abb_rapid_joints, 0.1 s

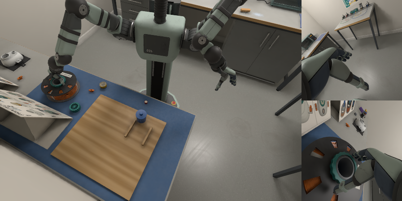R joints 142 20 -19 103 46 -25 64, 372 -534 905, -1 0 -100, -44 -90 0, 81, tips 13 -16 101, 18 92 103, 3 95 103, -11 94 100. L joints 170 21 20 132 82 -34 92, 330 379 1041, 25 16 -96, 54 -84 0, 81, tips 13 10 103, 18 -89 104, 3 -89 105, -11 -90 102. Torso joints 662. Base. Camera 900 116 1631, -57 -10 -82, -20 98 2
T_ROB_R: MoveAbsJ [141.8,20.4,-18.7,102.6,46.0,-25.4,64.5], vmax, fine, tool0;
T_ROB_R: g_MoveTo 80.6;
T_ROB_R: Set_thumb [13.2,-15.7,100.7];
T_ROB_R: Set_index [17.8,91.7,103.1];
T_ROB_R: Set_middle [3.3,94.5,103.1];
T_ROB_R: Set_ring [-10.9,94.0,100.3];
T_ROB_L: MoveAbsJ [170.1,20.7,20.1,131.8,82.0,-34.4,91.9], vmax, fine, tool0;
T_ROB_L: g_MoveTo 80.6;
T_ROB_L: Set_thumb [12.6,10.3,103.3];
T_ROB_L: Set_index [17.8,-89.0,104.3];
T_ROB_L: Set_middle [3.3,-89.5,105.3];
T_ROB_L: Set_ring [-10.6,-90.1,102.1];
Set_torso [661.5];
Set_base [0.0,0.0,0.0];

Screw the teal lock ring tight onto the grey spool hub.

T_ROB_R: MoveAbsJ [149.7,21.8,-24.1,113.7,35.6,-5.7,45.3], vmax, fine, tool0;
T_ROB_R: Set_thumb [14.6,-15.3,101.0];
T_ROB_R: Set_index [17.8,93.2,101.9];
T_ROB_R: Set_middle [3.3,94.9,103.1];
T_ROB_R: Set_ring [-10.8,94.1,100.2];
Set_base [0.0,0.1,0.0];
